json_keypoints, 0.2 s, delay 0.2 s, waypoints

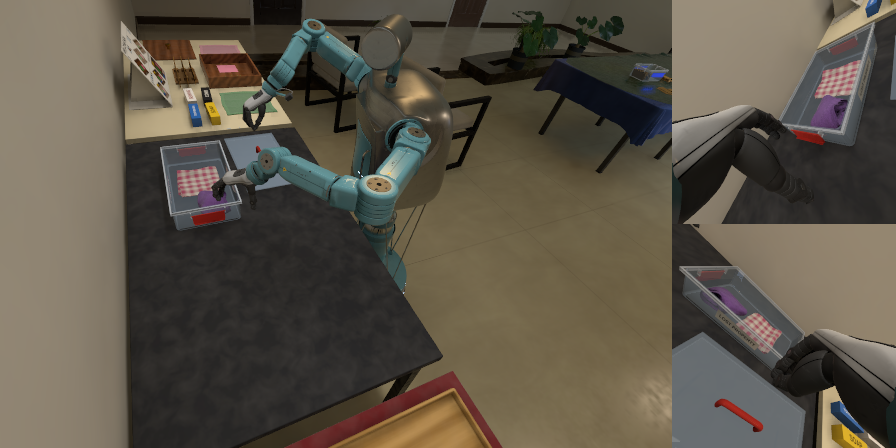R 532 -172 174, 4 1 -100, 97 22 4, 0, tips 15 44 123, 24 51 125, 6 52 124. L 594 249 163, 10 -4 -99, -92 37 -11, 88, tips 15 4 125, 24 -99 125, 6 -98 125. Base. Camera 527 1049 850, -22 -69 -69, -98 19 12
{"right": {"points": [526.8, -173.4, 293.8, 521.9, -174.4, 173.5, 541.4, -170.0, 174.3], "thumb": [15.2, 44.5, 123.3], "index": [23.7, 51.4, 124.9], "middle": [6.0, 51.5, 124.5]}, "left": {"points": [581.4, 253.2, 282.1, 543.9, 268.5, 156.9, 643.7, 228.7, 168.8], "thumb": [15.2, 4.5, 124.6], "index": [23.5, -98.9, 125.2], "middle": [6.0, -98.3, 125.4]}, "base": [0.0, 0.0, 0.000]}

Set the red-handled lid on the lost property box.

{"right": {"points": [519.7, -181.1, 263.0, 498.5, -185.9, 142.0, 550.5, -173.8, 144.2], "thumb": [15.1, 21.4, 124.4], "index": [24.3, 71.6, 125.5], "middle": [6.3, 70.8, 124.7]}, "left": {"points": [581.4, 253.4, 281.9, 543.6, 268.3, 156.6, 644.2, 229.6, 168.6], "thumb": [15.1, 4.9, 123.7], "index": [23.5, -99.0, 125.1], "middle": [6.0, -98.1, 125.5]}, "base": [0.0, 0.1, 0.000]}
